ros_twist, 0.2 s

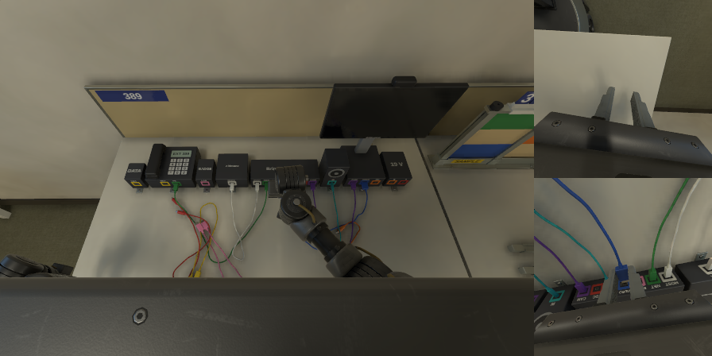R 489 -57 72, 26 1 -96, -3 100 0, 19. L 195 530 76, 0 0 -100, 17 99 0, 30. Base. Head 0 60. Camera 117 0 829, 50 0 -87, 0 -100 0

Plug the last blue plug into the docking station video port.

right_twist: {linear: {x: 0.098, y: -0.028, z: -0.087}, angular: {x: 0.01, y: -0.02, z: -0.12}}
right_gripper: {position: 0.000}
left_twist: {linear: {x: 0.000, y: 0.000, z: 0.000}, angular: {x: 0.00, y: 0.00, z: 0.00}}
left_gripper: {position: 0.030}
cmd_vel: {linear: {x: 0.000, y: 0.000}, angular: {z: 0.00}}
head: {pan: 0.00, tilt: 0.00}
